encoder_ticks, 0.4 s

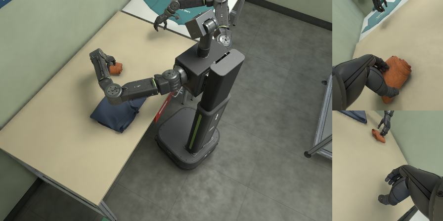R joints 114 49 -121 99 122 -42 -29, 535 -152 916, 0 0 -100, 44 90 0, 38, tips 13 14 104, 18 65 105, 3 64 105, -10 65 102, -24 67 92. L joints 75 66 -74 91 107 -69 -41, 515 305 871, -10 4 -99, -47 88 8, 55, tips 13 -5 104, 17 -73 106, 3 -73 105, -11 -73 102, -23 -73 92. Torso joints 620. Base. Camera -481 847 2158, 35 -39 -86, -69 -72 5
3348,2601,674,3173,3437,1572,1714,38,13,14,104,18,65,105,3,64,105,-10,65,102,-24,67,92,2896,2799,1209,3080,3268,1260,1584,55,13,-5,104,17,-73,106,3,-73,105,-11,-73,102,-23,-73,92,620,0,0,2048

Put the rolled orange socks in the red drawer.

3348,2601,673,3174,3437,1572,1715,38,12,14,104,18,65,105,3,64,105,-10,65,102,-23,67,92,2930,2822,1229,3131,3249,1249,1657,56,13,-5,104,17,-74,106,3,-73,105,-11,-73,103,-23,-75,92,620,0,0,2048
